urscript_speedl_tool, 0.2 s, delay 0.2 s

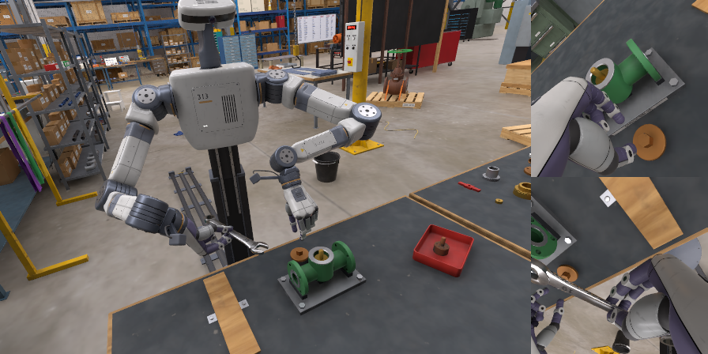R -141 464 604, 78 18 61, -15 98 -10, 0, tips 15 39 124, 24 53 125, 5 54 124, -10 43 56, -22 42 51. L 50 535 670, 0 100 0, -40 0 92, 15, tips 15 -25 124, 16 -68 125, 6 -43 75, -10 -40 66, -21 -39 60. Base. Camera 1492, -4 45 89, 100 9 0

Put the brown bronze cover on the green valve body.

speedl(in_tool([0.000, 0.000, 0.000, 0.00, 0.00, 0.00]), a=5) # right
rq_move(255) # right
set_thumb([0.000, 0.000, 0.000]) # right
set_index([0.000, 0.000, 0.000]) # right
set_middle([0.000, 0.000, 0.000]) # right
set_ring([0.000, 0.000, 0.000]) # right
set_little([0.000, 0.000, 0.000]) # right
speedl(in_tool([0.001, -0.003, 0.100, 0.00, 0.00, 0.04]), a=5) # left
rq_move(214) # left
set_thumb([0.000, 0.000, 0.000]) # left
set_index([0.000, 0.000, 0.000]) # left
set_middle([0.000, 0.000, 0.000]) # left
set_ring([0.000, 0.000, 0.000]) # left
set_little([0.000, 0.000, 0.000]) # left
set_base([0.000, 0.000, 0.00])
